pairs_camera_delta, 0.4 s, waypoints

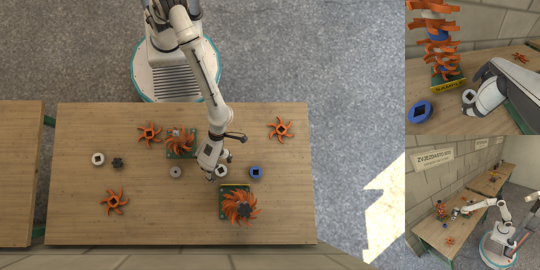R 82 150 1144, 35 44 83, -65 75 -13, 53, tips 21 15 177, 21 118 178, 9 62 105, -14 56 94, -30 56 85. Base. Camera 1214, 0 -17 -98

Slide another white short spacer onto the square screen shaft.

position x=+0 y=+4 z=+26 rotation rx=+0.1 ry=+0.0 rz=+0.0 grip=-8 thumb thumb_x=+0 thumb_y=+6 thumb_z=+0 index index_x=+0 index_y=-6 index_z=+0 middle middle_x=+0 middle_y=+0 middle_z=-1 ring ring_x=+0 ring_y=+0 ring_z=-1 little little_x=+0 little_y=+0 little_z=+0 | base forward=+0 left=+0 turn_left=+0.0
